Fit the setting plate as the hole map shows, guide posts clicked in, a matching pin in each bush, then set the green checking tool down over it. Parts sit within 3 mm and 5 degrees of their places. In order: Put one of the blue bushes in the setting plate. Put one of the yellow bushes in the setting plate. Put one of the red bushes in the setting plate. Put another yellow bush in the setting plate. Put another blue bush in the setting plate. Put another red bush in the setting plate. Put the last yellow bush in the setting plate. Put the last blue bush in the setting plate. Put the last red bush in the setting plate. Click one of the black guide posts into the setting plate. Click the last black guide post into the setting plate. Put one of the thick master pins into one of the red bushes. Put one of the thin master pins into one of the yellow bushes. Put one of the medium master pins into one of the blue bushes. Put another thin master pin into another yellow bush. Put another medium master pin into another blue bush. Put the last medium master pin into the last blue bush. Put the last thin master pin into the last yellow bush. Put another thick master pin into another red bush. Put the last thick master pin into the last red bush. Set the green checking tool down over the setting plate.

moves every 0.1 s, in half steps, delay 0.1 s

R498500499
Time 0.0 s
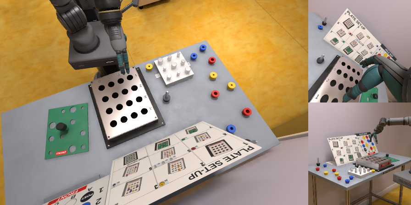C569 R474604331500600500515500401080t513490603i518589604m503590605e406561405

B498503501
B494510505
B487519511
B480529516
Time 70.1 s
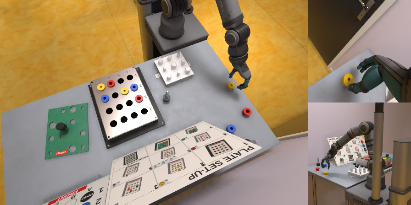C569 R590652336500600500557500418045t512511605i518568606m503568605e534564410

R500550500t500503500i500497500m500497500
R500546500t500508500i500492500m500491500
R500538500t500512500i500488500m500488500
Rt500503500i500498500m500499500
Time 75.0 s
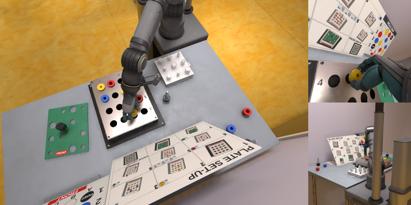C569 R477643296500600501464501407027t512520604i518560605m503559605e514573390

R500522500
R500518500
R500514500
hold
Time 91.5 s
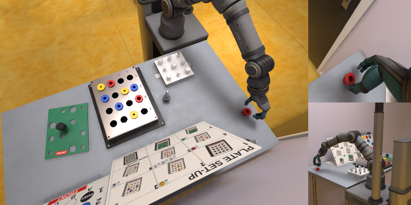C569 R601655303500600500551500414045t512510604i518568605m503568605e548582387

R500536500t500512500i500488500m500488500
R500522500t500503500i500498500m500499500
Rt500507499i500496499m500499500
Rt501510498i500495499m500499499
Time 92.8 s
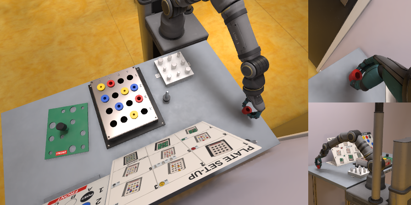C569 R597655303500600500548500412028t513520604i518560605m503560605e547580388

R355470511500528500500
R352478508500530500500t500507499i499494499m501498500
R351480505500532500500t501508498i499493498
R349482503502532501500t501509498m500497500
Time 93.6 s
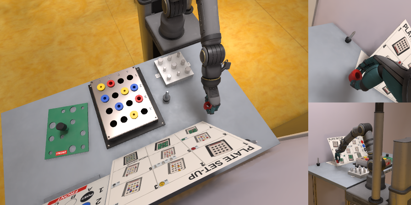C569 R551647305500600500518500402027t513520604i518560606m503560605e532568400

R349482490500532500500
R351482486502532501500
R349482484502532501500
R351482480500532500500
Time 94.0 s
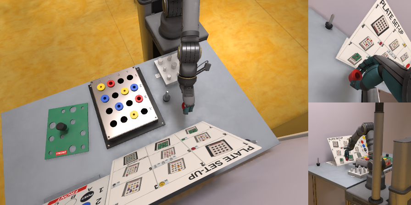C569 R528644304500600500500500400027t513520604i518560606m503559605e526566402

R349482477499532502500
R351482474499530502500
R351482472499530502500
R352482470500530500500
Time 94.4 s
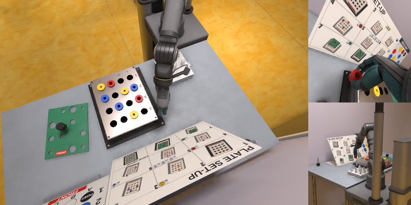C569 R504642301500600500484500401027t513520604i518560606m503559605e522567399

R355482467500530500500
R356482465500530500500
R368486465499528502500
R386494468499526502500
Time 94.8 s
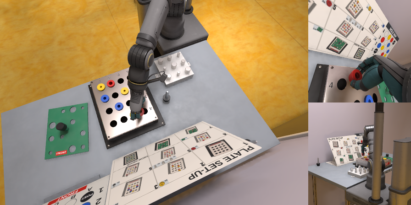C569 R481639296501600501468501405027t513520604i518560606m503559605e517572392

R413504475499520502500
R442514483
R468516489
R485512495
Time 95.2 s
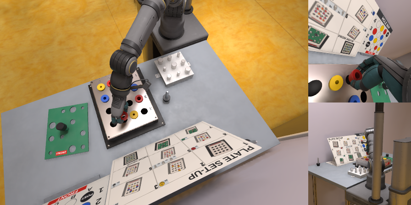C569 R468640292500600501458501409027t513520604i518560606m503559605e512578385

hold
R500502500
R500500500500502500500
hold
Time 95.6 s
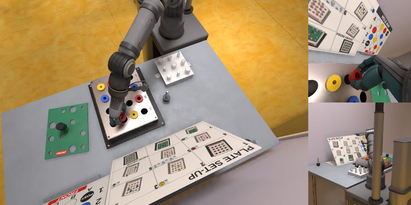C569 R466641292500600500458500409027t513520604i518560606m503559605e511579384

R500500500
hold
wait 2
R502510501
R504522499
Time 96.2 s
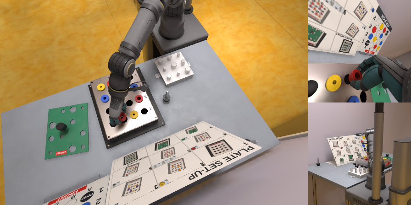C569 R466641292500600500457500410027t513520604i518560606m503559605e511579384

R504528499
R503526499
R501522498
R500518500
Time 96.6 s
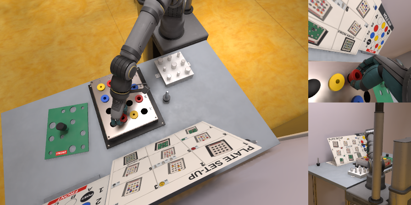C569 R467645292500600500457500410027t513520604i518560606m503559605e511579384

R500514500
hold
hold
hold
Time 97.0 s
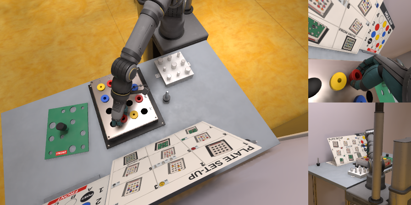C569 R467647292500600500457500410027t513520604i518560606m503559605e511580383

hold
R502502501
R500506500t501508499i499494499m500498500
R500508500t500503500i500498500m500499500
Rt500499500i500501500m500501500
R500504500t500499500i500501500m500501500
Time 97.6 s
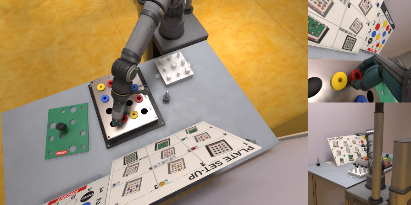C569 R467648292500600500457500410028t512519605i518560606m503560605e511580383

Rt500498500i500502500m500502500
Rt500498500i500502500m500503500
Rt500495500i500506500m500506500
Rt500494500i500506500
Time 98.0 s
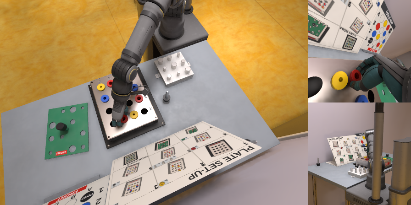C569 R467648292500600500457500410032t512517605i518562606m503562605e511580383

Rm500504500
hold
R501498498i500500499
R503484499
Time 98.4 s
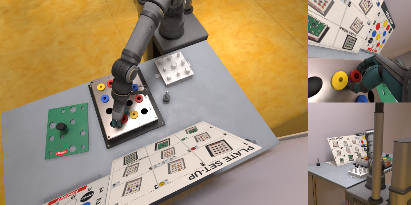C569 R467648292500600500457500410043t512512605i518568606m503567605e511580383

R506466500t501499500i499500500m500501500
R535452503499498497500i500501500
R570448506497494495500t500499500i500501500
R608458513494492492500
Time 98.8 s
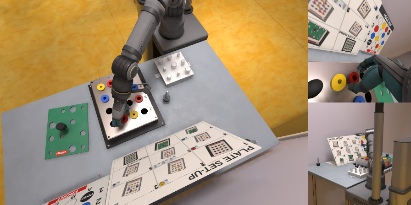C569 R469643292500600500458500409044t513511605i518568605m503568605e512579384

R630474520494492492500
R643488526494492492500
R648494530495492490500
R649496533495490490500
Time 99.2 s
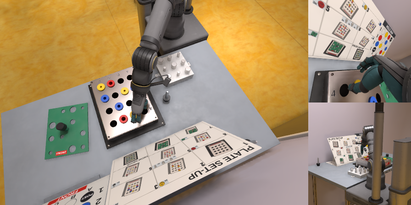C569 R489639294504600496461498408045t513511605i518568605m503568605e519572391

R649498533495490490500
R649498533495490490500
R650498531495490490500
R651498527496490488500
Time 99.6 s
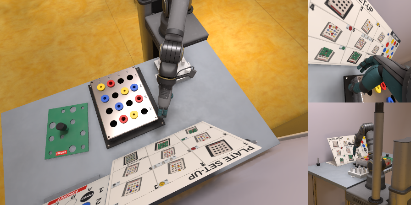C569 R513639299510599493466497406045t513511605i518568605m503568605e526567400

R651498521496490488500
R650498512496490488500
R651498504496490488500
R649498490493490489500
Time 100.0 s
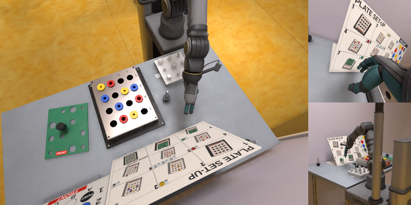C569 R540639302517598491472496404045t513511605i518568605m503568605e532565405

R649498476493490489500
R646498460494490487500
R640498445496490488500
R631498428496490488500
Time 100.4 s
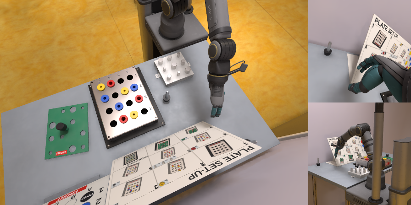C569 R563638297523597489476495403045t513510605i518568605m503568605e539569400

R623498415496490488500
R611498400495490490500
R601498392495492490500
R583504397496492492500
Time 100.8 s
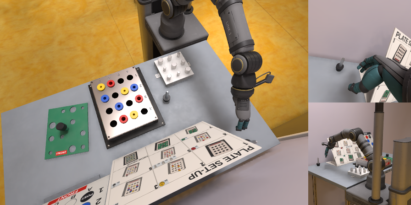C569 R580638285528595489481494402045t513510605i518568605m503568605e545577391

R564510408496494492500
R542518432
R523522455497498495500
R510518476
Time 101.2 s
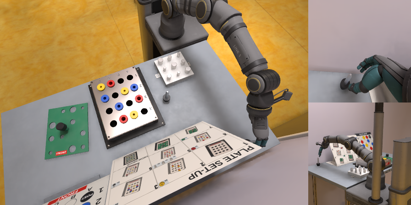C569 R590639271531594489483494402045t513510605i518568605m503568605e549595377

hold
R499504496
hold
hold
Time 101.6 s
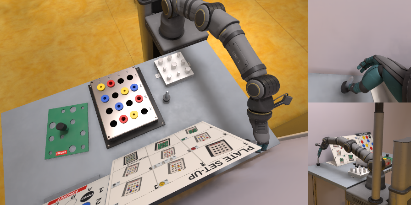C569 R591641269532594488484493402045t513510605i518568605m503568605e549601374

hold
hold
R507516498
R512536496
R512560496
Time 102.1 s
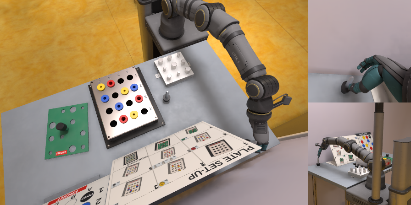C569 R591642269533594488484493402045t513510605i518568605m503568605e549601374

R508570496
R503576499
R500574500t500503500i500497500m500497500
R499564502t500508500i500492500m500492500
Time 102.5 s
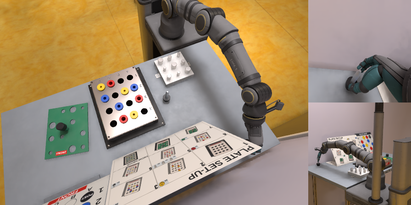C569 R593653268532594488484493402045t513511605i518568605m503568605e550605373

R499550502t500512500i500488500m500488500
R500530500t500506500i500494500m500494500
Rt500505498i500497499m500499499
Rt501513496i499494498m500498498
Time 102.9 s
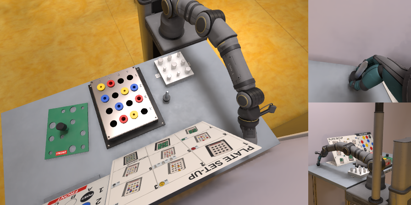C569 R593660268533594488484493402030t513517605i518560605m503560606e551607372

Rt502520494i499488497m501495498
hold
Ri499487497m500494499
R497490501
